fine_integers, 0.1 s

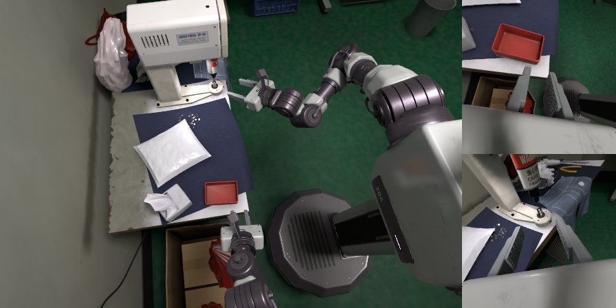R 379 -540 96, 64 -66 -40, -71 -70 0, 60. L 438 -100 66, -7 -71 -71, -100 10 0, 30. Camera 478 28 868, -5 -38 -92, -99 15 -1
37883,-54027,9597,21380,-8954,14018,6042,43796,-9971,6646,16598,-18304,6897,3000

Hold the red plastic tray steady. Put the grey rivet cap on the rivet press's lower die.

37719,-53977,9631,21361,-8969,14061,6042,43813,-9598,6742,16598,-18311,6856,3000
